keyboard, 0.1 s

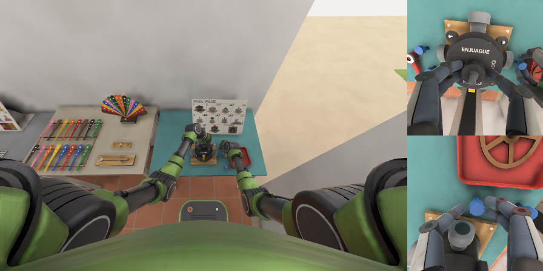R 152 997 412, 1 100 -4, 35 -4 -94, 36, tips 0 -27 145, 12 26 147, -12 26 146. L 3 895 423, -4 100 0, 100 4 1, 43, tips 0 30 145, 12 -30 147, -12 -30 146. Base. Head 0 60. Camera 1819, 0 87 50, 100 0 0

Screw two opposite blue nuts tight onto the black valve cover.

R> x1 L> r6 z3
